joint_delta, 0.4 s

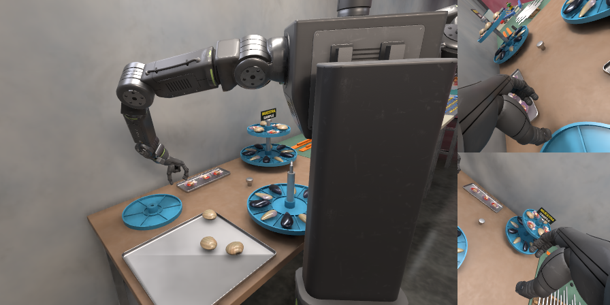R joints 129 57 -124 136 -102 45 -135, 414 -119 413, 0 0 -100, 76 64 1, 49, tips 13 9 104, 20 70 105, 5 70 105, -8 34 55, -18 33 50. L joints 35 85 -87 75 165 -37 -112, 341 516 106, 0 -1 -100, -71 70 -1, 48, tips 13 -9 105, 20 -70 105, 5 -70 105, -8 -34 55, -18 -33 50. Torso joints 910. Base. Camera -565 216 566, 93 9 -35, 8 -100 -5

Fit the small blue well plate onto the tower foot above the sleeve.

R500500500500500500500501t500500500i500500500m500500500r500500500l500500500 L065479939455500500513501t500500500i500500500m500500500r500500499l500500500 B500500500
